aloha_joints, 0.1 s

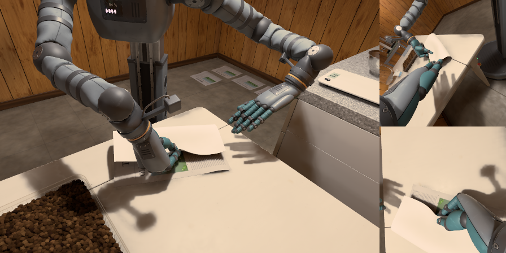R joints 52 -9 -65 59 -113 79 -125, 338 185 781, -77 28 -58, 64 29 -71, 0, tips 15 39 125, 23 48 125, 4 47 124, -12 43 119, -28 49 109. L joints -48 48 53 102 101 -87 -91, 217 414 809, 9 3 -100, -38 92 -1, 22, tips 55 -104 75, 27 -143 97, 8 -137 117, -17 -142 101, -40 -124 85. Torso joints 685. Camera 771 252 1192, -80 -6 -60, -12 99 6
[-0.835, 0.832, 0.926, 1.775, 1.755, -1.523, -1.597, 0.23, 0.055, -0.104, 0.075, 0.027, -0.143, 0.097, 0.008, -0.137, 0.117, -0.017, -0.142, 0.101, -0.040, -0.124, 0.085, 0.901, -0.154, -1.141, 1.025, -1.980, 1.383, -2.176, 0.00, 0.015, 0.039, 0.125, 0.023, 0.048, 0.125, 0.004, 0.047, 0.124, -0.012, 0.043, 0.119, -0.028, 0.049, 0.109, 0.685]

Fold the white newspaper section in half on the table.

[-0.844, 0.672, 1.002, 2.025, 1.680, -1.569, -1.418, 0.30, 0.055, -0.104, 0.075, 0.027, -0.143, 0.097, 0.005, -0.152, 0.104, -0.017, -0.146, 0.096, -0.040, -0.125, 0.084, 0.893, -0.151, -1.144, 1.019, -1.983, 1.380, -2.178, 0.00, 0.018, 0.065, 0.114, 0.019, 0.035, 0.118, 0.005, 0.043, 0.122, -0.013, 0.048, 0.121, -0.028, 0.049, 0.109, 0.684]
